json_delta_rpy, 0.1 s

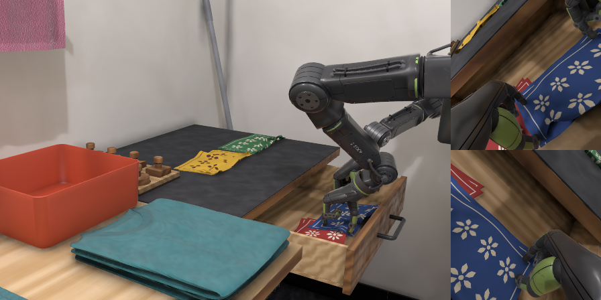R 372 -139 650, -21 0 -98, 96 21 -21, 12, tips 15 27 124, 15 66 126, 7 43 74, -10 40 66, -22 39 59. L 329 69 651, 3 0 -100, -100 8 -3, 38, tips 15 -11 125, 15 -83 126, 6 -44 74, -10 -40 66, -21 -39 60. Base. Camera -82 1258 1201, 53 -80 -27, -83 -56 2

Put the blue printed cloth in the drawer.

{"right": {"position": {"x": 0.8, "y": -0.2, "z": 4.8}}, "left": {"position": {"x": 0.0, "y": 0.4, "z": 1.1}, "rotation": {"roll": -0.2, "pitch": 1.1, "yaw": 0.0}}}
